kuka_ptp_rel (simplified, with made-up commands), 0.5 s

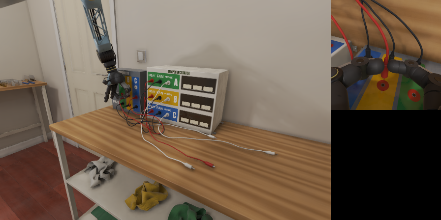R joints -37 78 0 65 -28 41 -36, 758 426 938, 19 -25 -95, -7 96 -26, 4, tips 0 -15 157, 30 126 156, 0 12 159, -30 127 155. Torso joints 836. Camera 39 -326 1222, 81 49 -33, 53 -85 3

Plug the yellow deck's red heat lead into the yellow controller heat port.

PTP_REL {A1 0.72, A2 1.33, A3 0.20, A4 -3.43, A5 0.07, A6 1.59, A7 -1.29}
GRIP(0.0)
